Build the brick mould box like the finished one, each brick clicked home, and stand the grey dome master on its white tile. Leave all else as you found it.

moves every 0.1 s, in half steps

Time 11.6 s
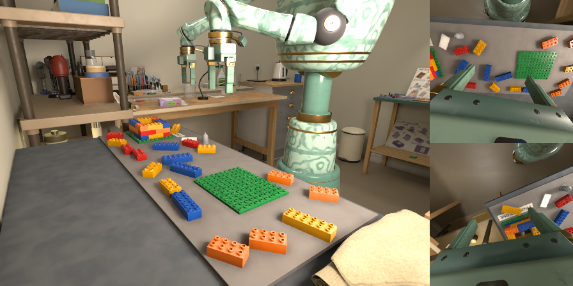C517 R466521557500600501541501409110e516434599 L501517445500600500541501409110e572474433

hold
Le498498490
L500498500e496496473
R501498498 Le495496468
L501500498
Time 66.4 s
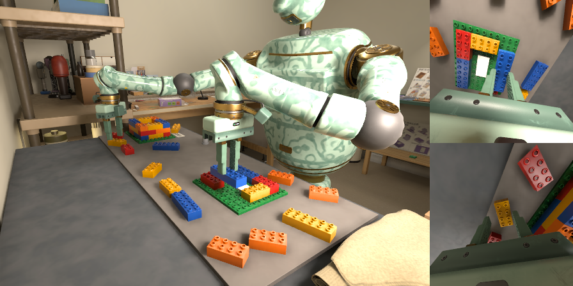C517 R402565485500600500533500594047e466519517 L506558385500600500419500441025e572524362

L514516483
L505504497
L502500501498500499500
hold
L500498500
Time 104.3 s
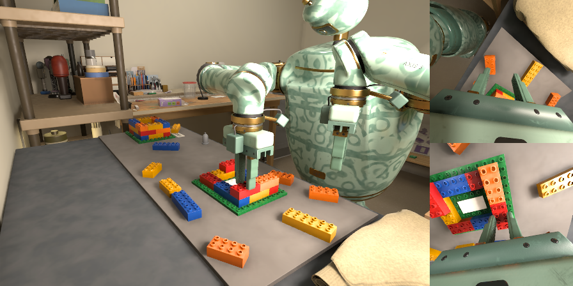C517 R514562378499600499558500419024e495508448 L564549375500600500447500415048e606512319

R502500501
R502498501500500500510
R502498501500500500505
hold
hold
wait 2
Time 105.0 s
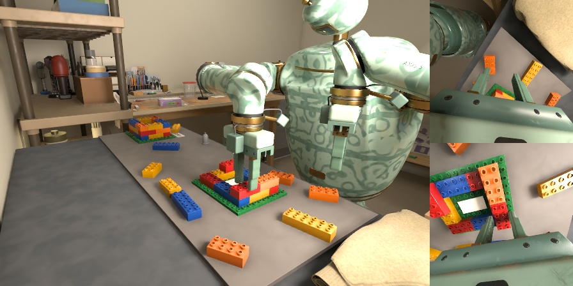C517 R514562378500600499558500419034e495507448 L564549375500600500447500415048e606512319

hold
hold
hold
R500484500 L495498509
R500468503500500500506 L488498518
R495464519500496500500 L481498531
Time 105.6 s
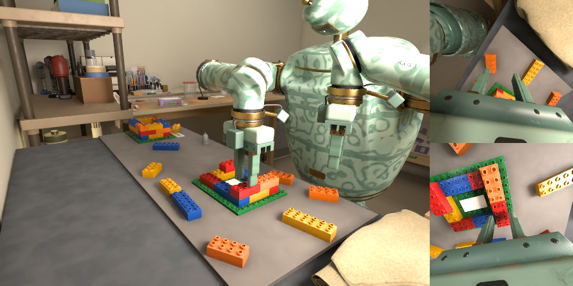C517 R514559378500600499558499419035e495505448 L562549377500600500447500415048e603512319

R486466537500494500506 L473500540
R474468561500490500500 L467502548
R466470583500486500506 L465504554e429502531
R460472604501482498500e452494598 L462508557e428506535
R453474616501480498500e457498611 L462512557e433508539
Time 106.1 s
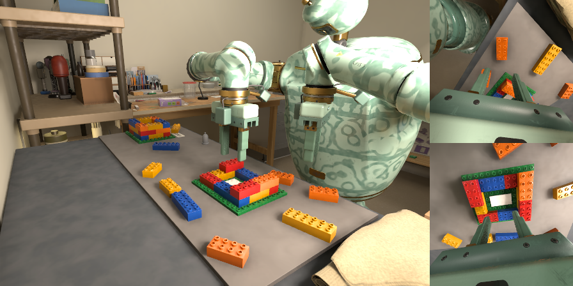C517 R507550397500600498567499426047e485501466 L553550390500600500447500415048e585511327

R451478619503480500500e465498618 L461518556e436514541
R452478621503480500500e475498621 L463524555e442520543
R452480621503478500500e487500625 L466532549e452528541
R451480622502478501500e497504626 L471540543e463536537
R451482622502480501500 L479552532e475548531
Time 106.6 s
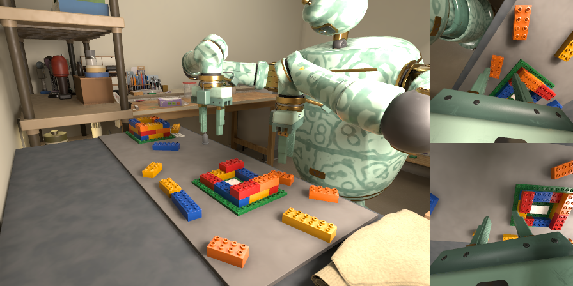C517 R494545431499600498581500441047e480501501 L543558404500600500448500415048e571517338

R452486621503480500500 L487556520e489554520
R453488619503480500500 L495536509500500500500e497534510
R452488621501480498500 Le500512503
R451490622500478500500
R451494622502478501500
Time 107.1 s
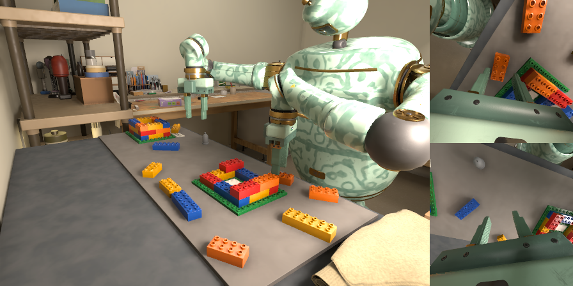C517 R481541464500600498590499457047e489505534 L542566407500600500448500415048e569525341

R451498622503480500500
R449500621503480500500
R451504619502480501500
R451506619502480501500
R451510622502480501500
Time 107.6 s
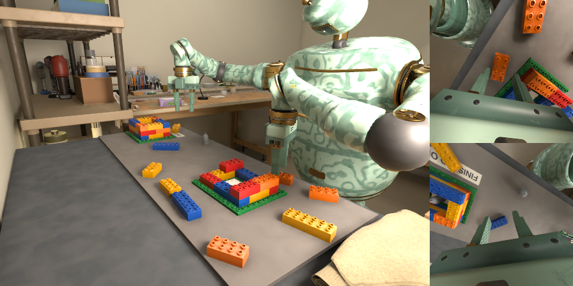C517 R468542497500600499597500476047e506508554 L542566407500600500448500415048e569525341

R450516624502480501500
R450522624502480501500
R451526619502480501500
R455532610502482504500
R461542597502484504500e517510511 Le500502500
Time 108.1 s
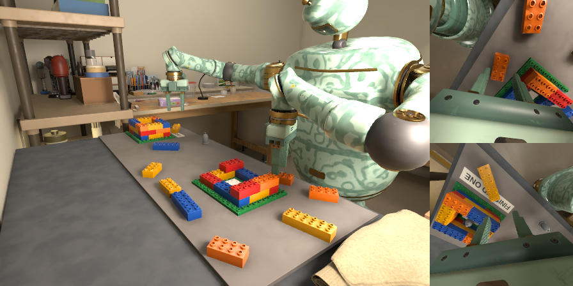C517 R455548529500600499600500494047e517508563 L542566407500600500448500415048e569525341

R471550574502488501500
R481556549502492501500
R490560525
R497556510
R500534503
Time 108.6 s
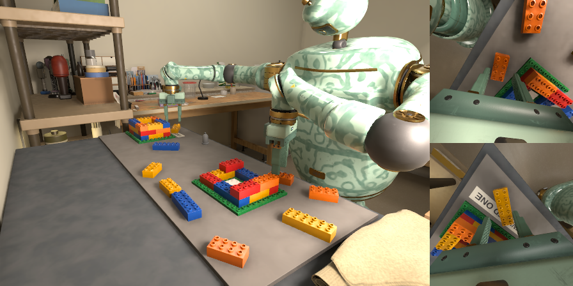C517 R450562540500600499600500501047e518510564 L542566407500600500448500415048e569525341

R500510500
hold
hold
hold
L509504502500500500488
L513506503
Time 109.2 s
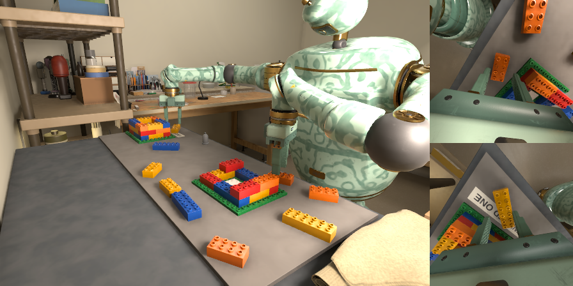C517 R450565540500600500600500501047e518510564 L542566407500600500448500415037e569525341

L510508503
L503510503499500502493
L500512500
L500512500
L501508498
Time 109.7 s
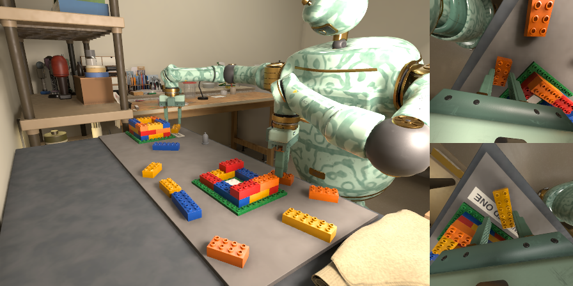C517 R450565540500600500600500501047e518510564 L543569407500600500447499415029e570527341

L500504500500500500471
hold
L502498501
L502466501
L500430500500498500500
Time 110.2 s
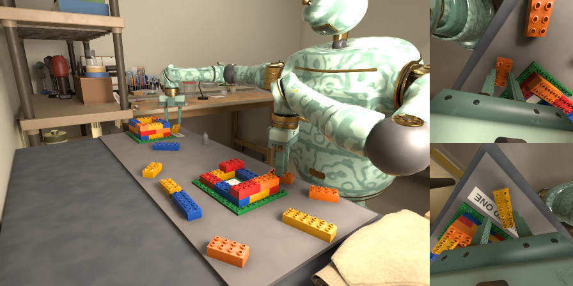C517 R450565540500600500600500501047e518510564 L543566407500600500448500415025e569524341

L487418500500490500500e487428500
L470424499500478500500e488436506
L448442497500462500500
L430460495502450501500
L413478494502438501500
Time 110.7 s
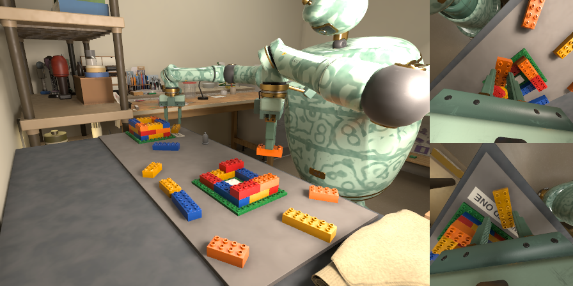C517 R450565540500600500600500501047e518510564 L532549407500600500473500404025e565507343

L401490492502430501500e472480534
L398500493499428502500e470490540
L399510491499428502500
L408516493500434503500
L423522494500444503500
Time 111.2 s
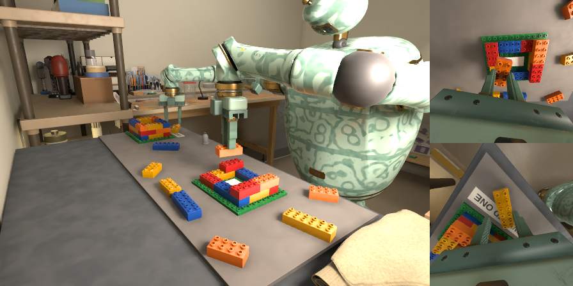C517 R450565540500600500600500501047e518510564 L505549405501600500538500408025e557502355

L443524495500458503500
L461524497499472504500
L481516498499486502500
hold
hold
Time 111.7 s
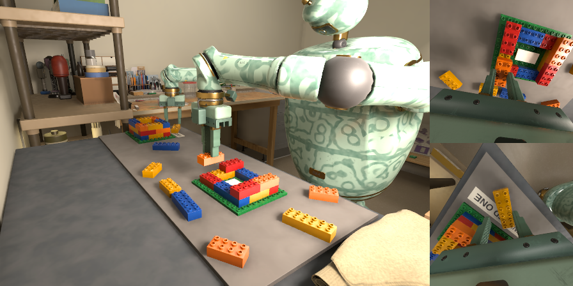C517 R450565540500600500600500501047e518510564 L496554405500600500559500419025e554504361

hold
R512504504500500500489 L504512498
R518508509 L507522498
R514508508 L506524499
R505508504500500500493 L504522501
